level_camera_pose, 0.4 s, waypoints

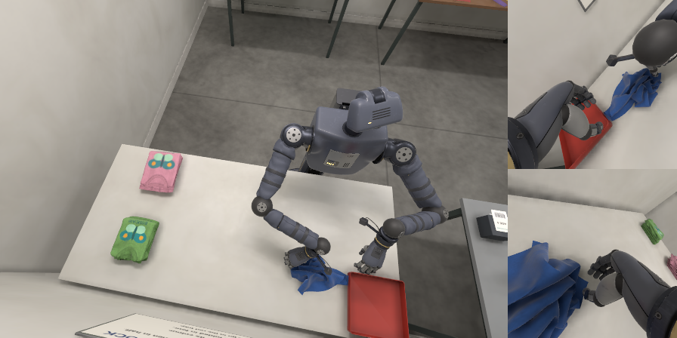R 214 1250 66, 2 100 1, -92 3 -38, 29, tips 15 25 124, 21 69 125, 4 69 125, -12 70 121, -28 72 109. L 462 1076 66, -4 100 -7, 48 9 87, 41, tips 14 -19 124, 21 -75 125, 4 -75 125, -13 -75 121, -27 -78 110. Base. Camera 1298, 0 91 42, 100 -1 0
R553813266502600501408503462029t500500500i500500500m500500500r500500500l500500500 L616769266496600493548509587041t500500500i500500500m500500500r500500500l500500500 B500500500

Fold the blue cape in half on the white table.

R554816266503600502406504466029m500501500 Lr500499500
